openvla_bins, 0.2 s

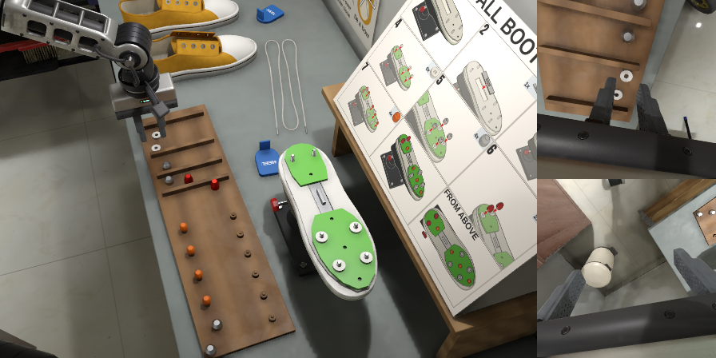R -147 245 464, 0 61 79, 9 -79 61, 110. L -224 -90 1099, 0 61 79, -95 24 -19, 27. Base. Camera 873, 0 -61 -79

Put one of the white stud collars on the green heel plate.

128 128 128 128 128 128 255 127 129 130 128 128 128 62 128 128 128
